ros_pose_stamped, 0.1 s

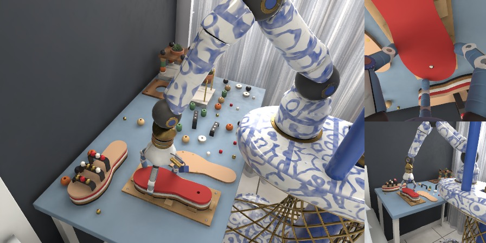R 403 298 832, 10 3 -99, 72 69 10, 96, tips 0 -56 147, 51 31 146, -45 27 147. Base. Camera 145 742 1490, 29 -70 -65, -90 -43 6
pose: {position: {x: 0.4032, y: 0.2982, z: 0.8324}, orientation: {x: 0.392, y: 0.918, z: 0.034, w: 0.043}}
gripper: {position: 0.0963}
thumb: {thumb_x: 0.0000, thumb_y: -0.0559, thumb_z: 0.1466}
index: {index_x: 0.0514, index_y: 0.0305, index_z: 0.1464}
middle: {middle_x: -0.0453, middle_y: 0.0270, middle_z: 0.1471}
base: {forward: 0.0000, left: 0.0000, turn_left: 0.000}

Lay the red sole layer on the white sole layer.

pose: {position: {x: 0.4032, y: 0.2990, z: 0.8279}, orientation: {x: 0.392, y: 0.918, z: 0.034, w: 0.046}}
gripper: {position: 0.0969}
thumb: {thumb_x: 0.0000, thumb_y: -0.0570, thumb_z: 0.1465}
index: {index_x: 0.0524, index_y: 0.0306, index_z: 0.1464}
middle: {middle_x: -0.0463, middle_y: 0.0274, middle_z: 0.1471}
base: {forward: -0.0001, left: -0.0001, turn_left: 0.000}
